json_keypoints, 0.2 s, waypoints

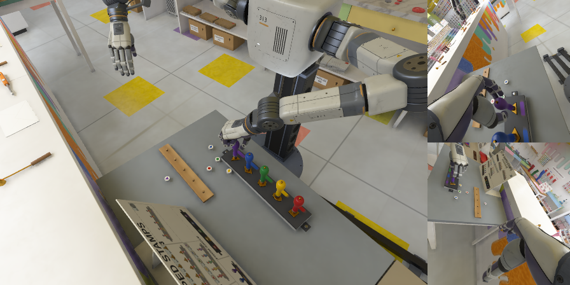R 540 -318 1112, 0 0 -100, 65 76 0, 96, tips 15 -12 123, 21 106 124, 4 106 125, -13 107 122, -28 104 102. L 473 137 961, 0 1 -100, -32 95 1, 33, tips 15 -23 124, 24 -71 125, 6 -71 125, -10 -40 66, -21 -40 59. Base. Camera 885 500 1638, -42 -48 -77, -71 70 -5
{"right": {"points": [539.6, -318.3, 1232.4, 502.2, -362.6, 1112.4, 577.0, -274.0, 1112.4], "thumb": [15.0, -12.0, 123.1], "index": [21.1, 105.7, 124.2], "middle": [4.0, 106.3, 125.3], "ring": [-12.5, 106.7, 121.6], "little": [-28.1, 104.4, 102.2]}, "left": {"points": [473.0, 136.3, 1080.6, 464.0, 162.3, 960.8, 481.2, 111.8, 960.4], "thumb": [14.7, -22.6, 124.2], "index": [24.1, -71.1, 125.1], "middle": [6.4, -70.9, 125.0], "ring": [-9.6, -39.9, 65.7], "little": [-20.9, -39.5, 59.3]}, "base": [0.0, 0.0, 0.000]}

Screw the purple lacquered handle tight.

{"right": {"points": [539.9, -318.9, 1232.5, 502.5, -363.3, 1112.6, 577.4, -274.7, 1112.5], "ring": [-12.6, 106.7, 121.6]}, "left": {"points": [472.2, 135.8, 1081.6, 458.0, 158.3, 961.5, 486.3, 112.8, 961.6], "thumb": [14.6, -22.4, 124.3], "index": [24.2, -71.3, 125.2], "middle": [6.4, -70.8, 125.1], "little": [-20.7, -39.5, 59.4]}, "base": [0.0, 0.2, 0.000]}
